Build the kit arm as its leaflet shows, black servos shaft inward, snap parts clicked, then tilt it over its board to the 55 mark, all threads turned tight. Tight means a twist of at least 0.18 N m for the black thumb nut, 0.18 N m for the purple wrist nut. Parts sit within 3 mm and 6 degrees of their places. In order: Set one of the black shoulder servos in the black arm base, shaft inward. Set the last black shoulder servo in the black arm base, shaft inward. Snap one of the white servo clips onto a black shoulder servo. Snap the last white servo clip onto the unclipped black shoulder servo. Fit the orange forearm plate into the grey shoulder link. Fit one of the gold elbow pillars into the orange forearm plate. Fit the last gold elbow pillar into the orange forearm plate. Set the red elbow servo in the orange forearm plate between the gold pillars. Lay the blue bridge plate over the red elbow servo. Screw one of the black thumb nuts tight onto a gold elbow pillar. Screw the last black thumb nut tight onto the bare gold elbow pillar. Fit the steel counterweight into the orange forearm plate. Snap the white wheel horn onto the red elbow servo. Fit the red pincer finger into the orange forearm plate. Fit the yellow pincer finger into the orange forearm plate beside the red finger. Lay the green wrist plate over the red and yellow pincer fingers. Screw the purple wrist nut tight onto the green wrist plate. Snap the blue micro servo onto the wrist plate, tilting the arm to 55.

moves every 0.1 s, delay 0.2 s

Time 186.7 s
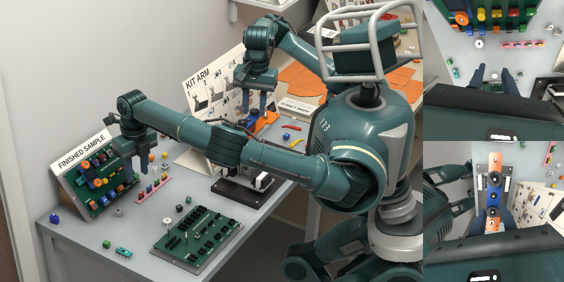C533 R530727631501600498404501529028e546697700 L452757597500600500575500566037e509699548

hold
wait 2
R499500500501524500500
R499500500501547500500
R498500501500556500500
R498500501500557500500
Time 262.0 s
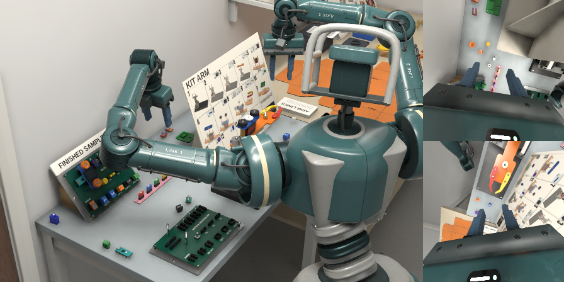C533 R553717667500600499402499482038e627679656 L463748652513597520586499449059e448711571

R526531527500462500500e525523516 L516529538503500498500e506496528
R526535529500462500500e525524515 L519531536503499498500
R527536529500462500500 L520531535503499499500
R527536528500462499500 L521532534503500499500
R527536528500462499500 L521532534503500498500
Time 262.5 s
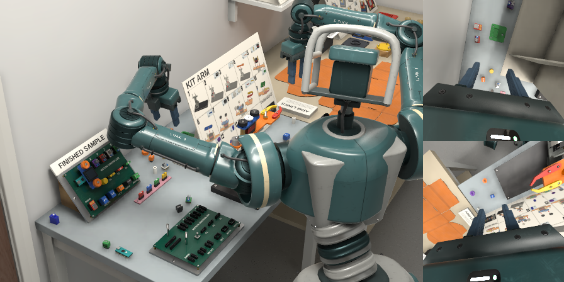C533 R568732683500600500436500423038e640691665 L469763673515596525586499450059e451710587

R526536528500462500500 L519530533503499498500
R525534527500464500500 L515523526503499499500
R523530525500468500500 L511516518
R517523519500475500500 L505509509502500499500
R511516512500483500500 L502505503
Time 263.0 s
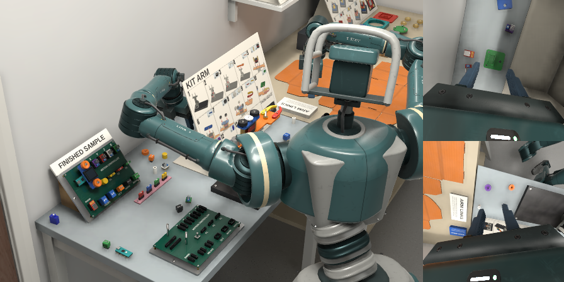C533 R582751698500600500500500400038e651706669 L478778689517594529587500450059e456714602

R505507505501492500500
hold
R500500500500500500500
hold
hold
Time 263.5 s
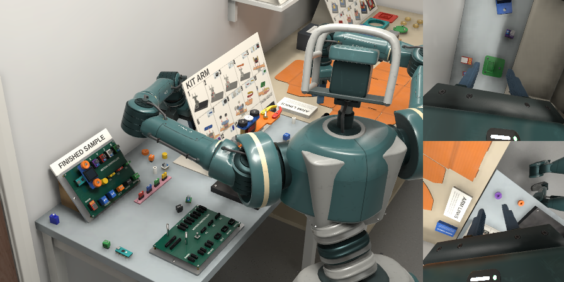C533 R586757703500600501521501402038e653709670 L479779691517594530587500450059e456714602

L502509501
L503518501
L502519501499501500500
L501513500
L500506500
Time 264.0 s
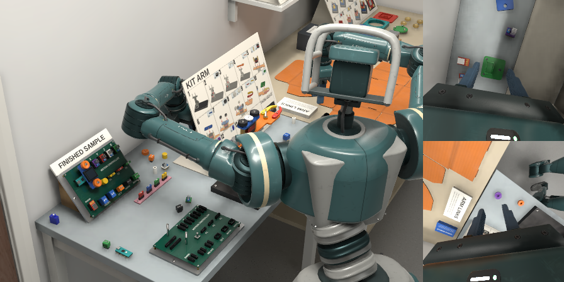C533 R586757703500600500521500402038e653709670 L480785691518594529586500449059e456717604

hold
hold
L500501500500499500480
hold
L500501500500500500500
hold
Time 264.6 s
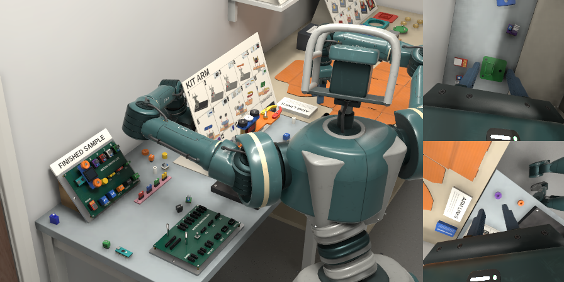C533 R586757703500600500521500402038e653709670 L480787691517594529587500450053e456717604

hold
hold
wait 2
L500489499
L499476498500501500500
L496460495500502500500e499483491
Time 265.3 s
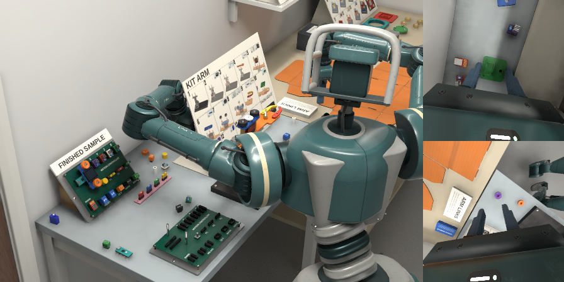C533 R586757703500600500521500402038e653709670 L480785691517594529586500450051e456717603

L493451491500503500500
L490445488500505500500
L489444486500507500500
L491445486499508500500
L494444488499509501500
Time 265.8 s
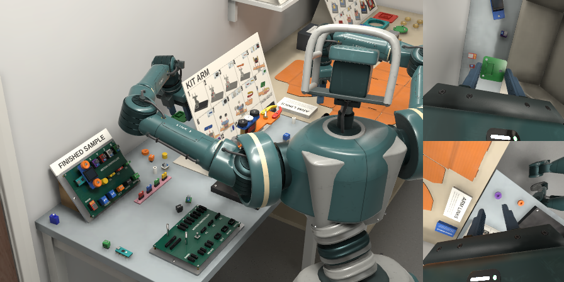C533 R586757703500600500521500402038e653709670 L476759686520594528582500443051e455708596

L497443490500510501500e507480499
Re500496499 L499442492500511500500e510478502
L499442492500512500500e512479506
L501444490500514500500e514480508
L509448484500518500500
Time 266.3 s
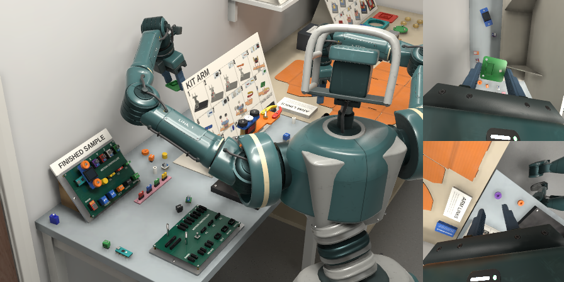C533 R586757703500600500521500402038e653708669 L474728681524594524570500428051e459698596

L519453478499522500500
L530463471499526501500
L540477466500529500500
L546490465500532500500
L549501468499532500500e499498497
